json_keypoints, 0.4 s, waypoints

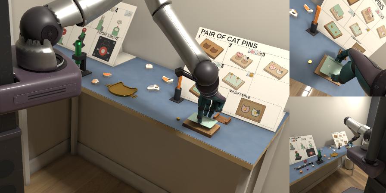R 560 -229 46, -1 0 -100, 96 29 -1, 49, tips 15 12 124, 23 75 125, 6 77 125, -10 42 57, -22 42 52. Base. Camera -332 -904 675, 59 66 -47, 78 -61 11
{"arm": {"points": [561.5, -228.5, 165.7, 527.3, -238.4, 46.1, 593.1, -218.7, 45.4], "thumb": [14.5, 12.3, 124.2], "index": [23.4, 74.7, 125.2], "middle": [6.5, 77.4, 124.9], "ring": [-9.6, 41.5, 57.4], "little": [-21.6, 41.6, 52.3]}, "base": [0.0, 0.0, 0.000]}

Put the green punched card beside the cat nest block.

{"arm": {"points": [561.6, -229.2, 158.4, 534.5, -236.2, 38.7, 586.0, -220.2, 38.2], "thumb": [14.9, 20.4, 123.9], "index": [23.0, 70.9, 124.7], "middle": [6.4, 73.5, 124.2], "ring": [-9.7, 41.6, 57.1], "little": [-20.9, 40.7, 53.0]}, "base": [0.1, -0.4, 0.000]}
